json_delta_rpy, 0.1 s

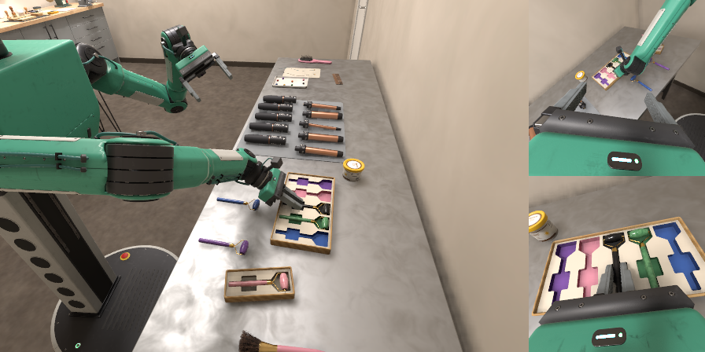R 754 9 25, 79 -12 -60, -16 -99 -1, 15. L 487 227 302, 63 -59 -51, -78 -48 -40, 110. Camera 709 -615 630, -7 78 -63, 100 7 -2

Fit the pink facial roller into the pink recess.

{"right": {"position": {"x": 0.4, "y": -1.0, "z": 1.4}, "grip": 0.23}}
